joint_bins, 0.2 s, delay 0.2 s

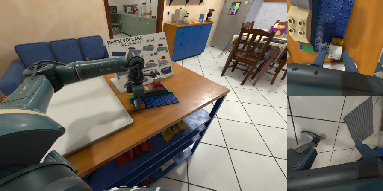R joints 28 52 -123 86 -127 32 -67, 6 -339 481, -43 0 -90, -69 -64 33, 110. L joints 79 58 -78 103 -96 93 -1, 460 286 902, 1 0 -100, -70 -71 0, 46. Torso joints 351. Base. Head 30 39. Camera 104 43 1291, 67 39 -63, 50 -86 0

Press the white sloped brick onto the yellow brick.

128 128 128 128 128 128 128 255 136 127 133 128 135 139 125 106 128 128 128 128 128 128
